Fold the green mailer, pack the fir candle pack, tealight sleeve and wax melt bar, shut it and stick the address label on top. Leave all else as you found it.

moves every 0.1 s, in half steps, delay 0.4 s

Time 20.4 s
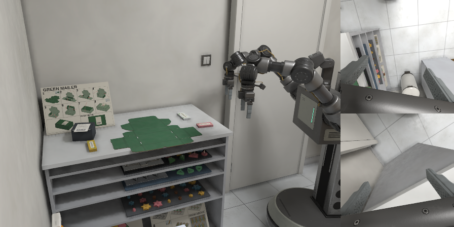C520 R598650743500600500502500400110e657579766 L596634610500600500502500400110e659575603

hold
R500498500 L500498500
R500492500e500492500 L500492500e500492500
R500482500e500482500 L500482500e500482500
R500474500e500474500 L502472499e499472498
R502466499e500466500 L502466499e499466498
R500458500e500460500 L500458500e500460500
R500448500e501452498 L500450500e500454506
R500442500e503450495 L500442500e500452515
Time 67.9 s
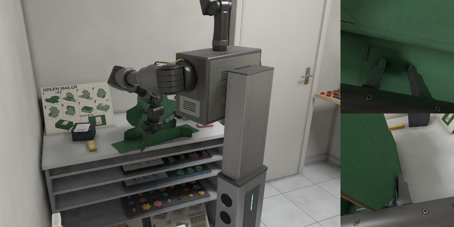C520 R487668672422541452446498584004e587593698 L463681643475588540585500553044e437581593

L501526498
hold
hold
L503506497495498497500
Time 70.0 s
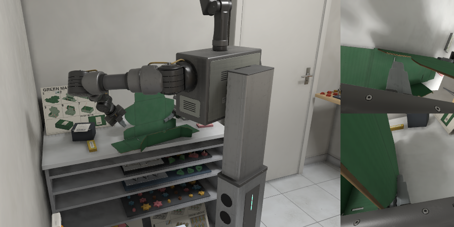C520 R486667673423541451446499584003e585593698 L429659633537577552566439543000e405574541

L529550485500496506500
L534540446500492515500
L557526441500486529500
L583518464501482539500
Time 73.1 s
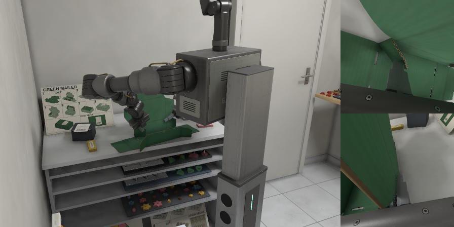C520 R486668673423541451446499584003e585593698 L455668640507584554577461551000e413583561

L535498393479506500500
L556508403485504500500
L564514416489502499500
L556520431492502500500
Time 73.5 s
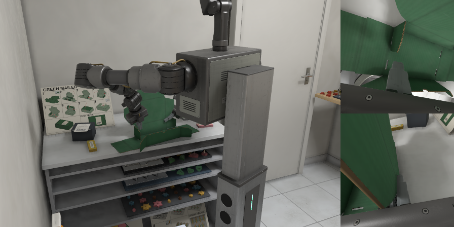C520 R486668673423541451446499584003e585593698 L455659622509590542579468552000e409569555

L531536459494502500500
L510554484e503540503
L494564500
L485564505
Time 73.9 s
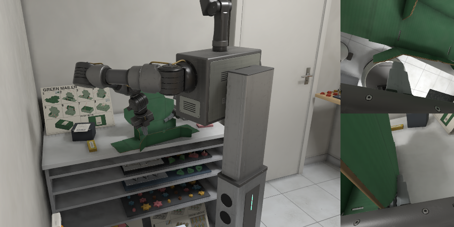C520 R486668673423541451446499584003e585593698 L465660603509594534580473553000e408568553

L462542512
L436514524
L426496545
L437494567
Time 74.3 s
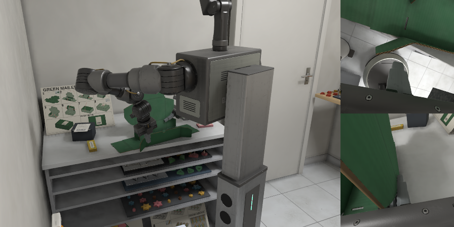C520 R486668673423541451446499584003e585593698 L468670599509594532581474553000e409575555

L466498588498500499500
L495502600493500498500e531486587
L528510592486502496500
L549516573479506494500
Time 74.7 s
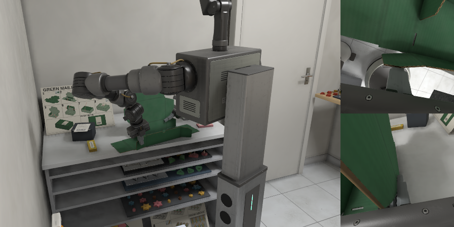C520 R486668673423541451446499584003e585593698 L457673605510594532581474553000e407578548

L563520543474508489500
L568524519473506485500
L559520495473506487500
L550516485478506488500
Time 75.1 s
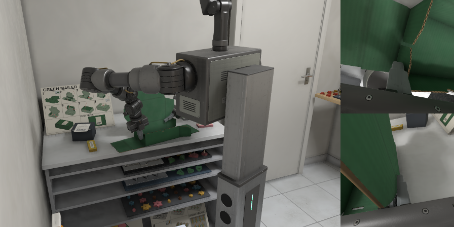C520 R486668674422540452447498585003e585594698 L457673621511596525581476554000e412575562

L531510491485504492500
L508502498495500497500
L483486505508498506500
L459464508518496511500
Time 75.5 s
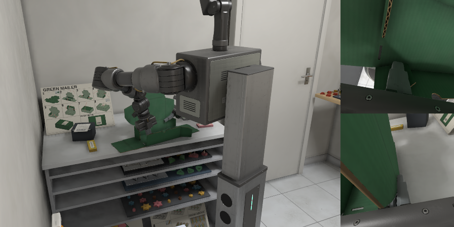C520 R486668674423540451446498584003e585593698 L469677624520598507582479554000e421578577

L446438508524494516500
L442424501521494514500
L433434491512496513500e467442454
L421460480498498509500e473452458
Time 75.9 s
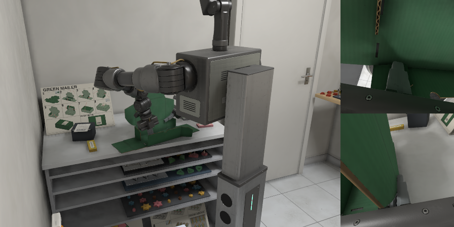C520 R486668673423540450445499584003e585593698 L470676624520598507582480554000e423578579

L405494470490500507500e478474461
L393516464487502506500e479490458
L388528461485502507500e481496464
L385528460485500507500
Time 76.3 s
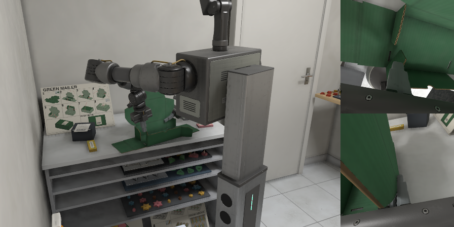C520 R486668673423540451445498584003e585593698 L458662623510598519582481554000e416568570

L386528461486500508500
L390528460486500508500
L402526467488500508500
L423520473489500505500
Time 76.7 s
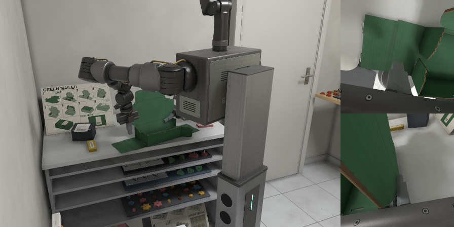C520 R486668673423540451445498584003e585593698 L438665616506599510583489555000e412564562

L454512485
hold
hold
hold
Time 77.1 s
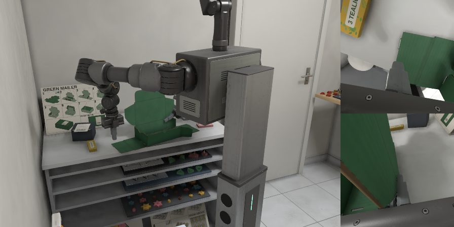C520 R486668673423540451446498584003e585593698 L419669609501600502583498556000e410565558

hold
hold
L500522506
L504542507
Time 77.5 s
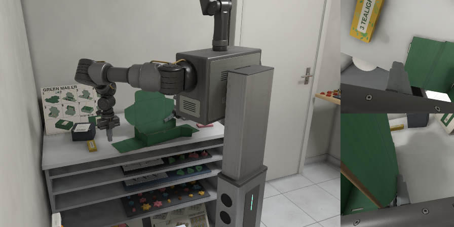C520 R486668673423540451446498584003e585593698 L415670607500600500583500556000e410566557

L507558508
L507556508
L506548506
L504534505
L507518510e507508517
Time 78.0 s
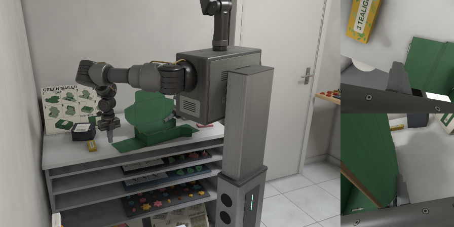C520 R486668673423540451446498584003e585594698 L416674607500600500583500555000e410568558

L515506514
L517490516500500500500
L511474509
L513458515
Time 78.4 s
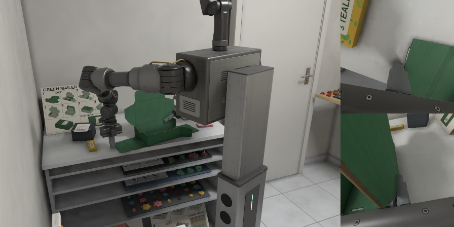C520 R486668673423540451446499584003e585593698 L417683608500600500583500556000e412575561

L518454519503500495500
L524456524512500484500
L529460527522500468500
L539470532530500455500
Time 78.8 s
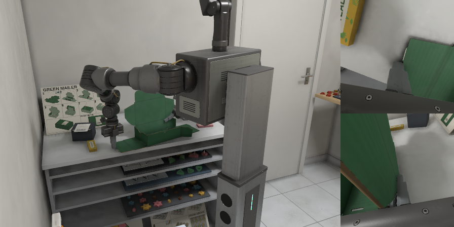C520 R486668673423540451445499584003e585594698 L418681609499600499583501556000e413573563

L545482537535500452500
L545506537537498455500
L534524529533496465500
L522548518524498476500
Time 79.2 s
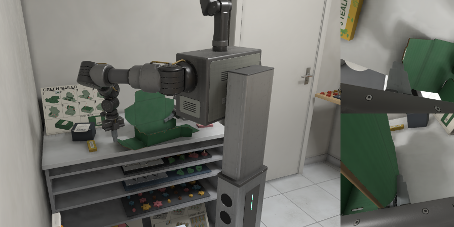C520 R486668673423540451446498584003e585594698 L422672611507600505583491556000e410569558

L514560512
L514554512505500494500
L517536516
L514518512
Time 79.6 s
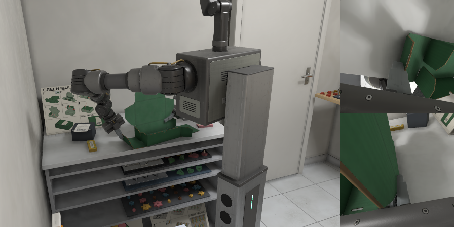C520 R486668673423540451446499584003e585594698 L430672617534590526575457550000e406576546

hold
hold
hold
L514488510507496502500e496492487
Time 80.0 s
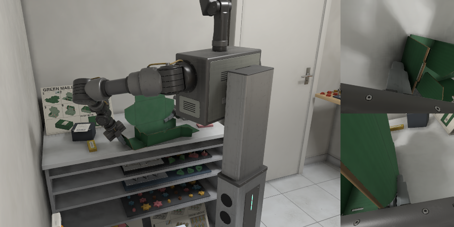C520 R486668673423540451446498584003e585594698 L432680619539587531572450548000e408584546

L517470514516490506517e489488464
L522454516525486507500
L522452518529484506534
L525458520528484504500
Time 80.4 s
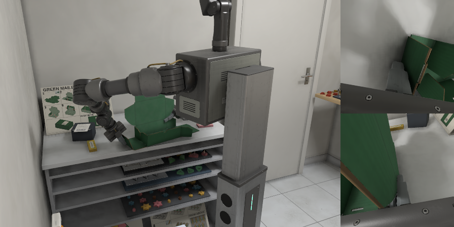C520 R486668673423540451446498584003e585594698 L432681619538587532572450548000e408585546

L528468523526484505520
L538476528525484505500
L543480533521486506500
R499526498 L545484532511492509500
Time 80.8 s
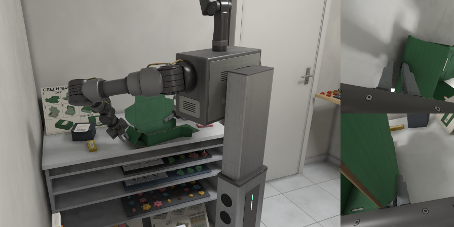C520 R486668673423540451445498584003e585594698 L435674620531583546570447548024e405583536

L545486532499498511500
L548488535490500514500
L551490537484500517500e513474598
L543498533480500525500e520466615
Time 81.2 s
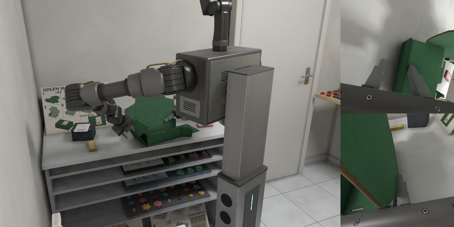C520 R486668673423540451446498584003e585594698 L441666624522574563567442545044e405586529

L535508527475502535500e532462632
L522516518469502543500e549458648
L512520513467500550500e573456664
L505522509468500547500e582462653
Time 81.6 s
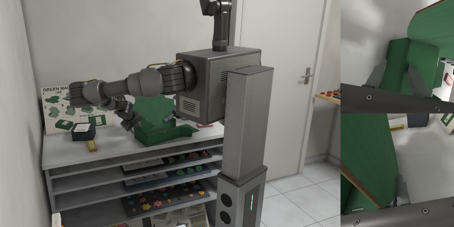C520 R486668673423540451445499584003e585594698 L450663630514578561571449548044e406584540

L500524506472500540494
L495536504482500524500
L494552502493500511492
L494566502
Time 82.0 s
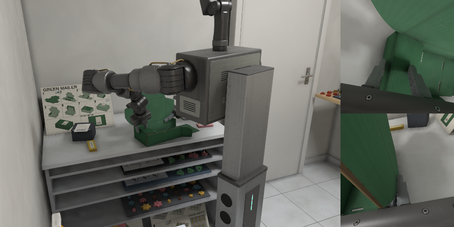C520 R486668673423540451445498584003e585593698 L456665634494588546581477554044e415577567

R501526498 L499570502
L499550502
L499528502500500500490
L494512500500500500490
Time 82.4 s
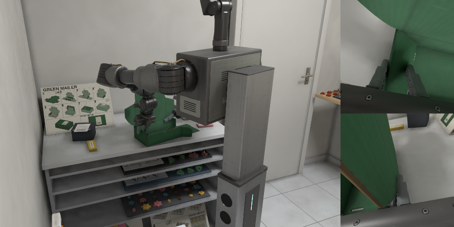C520 R486668673423540451445498584003e585594698 L455671633476591535583500556035e426576582

L491508498500500500490
R499526498 L486504496500500500490
L483504493502502499490
L484510494505502503490
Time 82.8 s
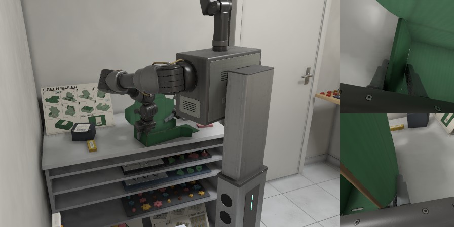C520 R486668673423540451446498584003e585594698 L455678633476591535583500556033e426582582

L486520496509500508490
L489530497509500510490
L491538498512502511490
L491540498511502509490
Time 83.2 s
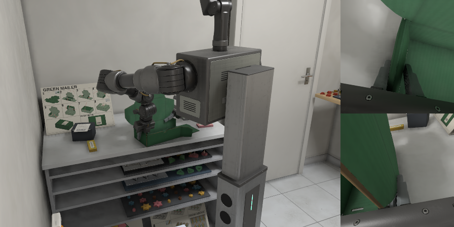C520 R486668673423540451446499584003e585593698 L454678633477591535583499556026e425582580

hold
L494538500
L494536500508504506500
L496528501502506501500
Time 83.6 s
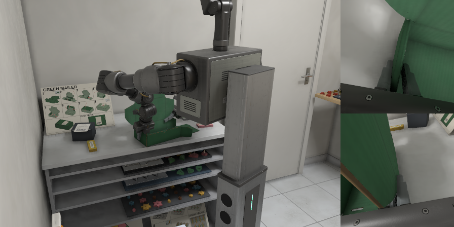C520 R486668673423540451446498584003e585594698 L453679632475589537582500557019e425583579

L496520501495506497490
L496518501497506497500
L499518504499504498497
hold
